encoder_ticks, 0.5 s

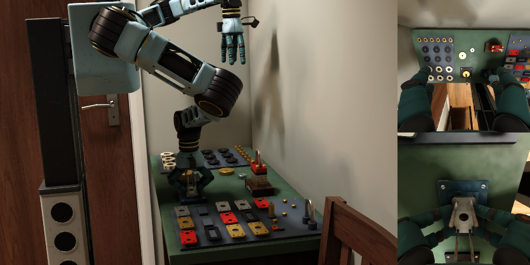R joints 59 12 -114 103 52 -71 -76, 255 14 817, 0 0 -100, -100 0 0, 25, tips 19 -20 109, 19 21 109, -19 21 109, -19 -21 109. L joints 110 55 -94 108 -75 98 -36, 441 216 1193, 0 0 -100, 0 -100 0, 112, tips 19 66 131, 19 -66 131, -19 -66 131, -19 66 131. Torso joints 813. Base. Camera 99 -1387 1305, 13 97 -21, 99 -14 -5
2722,2185,755,3218,2638,1240,1181,25,19,-20,109,19,21,109,-19,21,109,-19,-21,109,3304,2668,979,3278,1197,3166,1642,112,19,66,131,19,-66,131,-19,-66,131,-19,66,131,813,0,0,2048

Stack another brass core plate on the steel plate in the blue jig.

2783,2229,799,3345,2685,1168,1209,32,19,-24,109,19,24,109,-19,24,109,-19,-24,109,3304,2668,979,3278,1197,3166,1642,112,19,66,131,19,-66,131,-19,-66,131,-19,66,131,813,0,0,2048
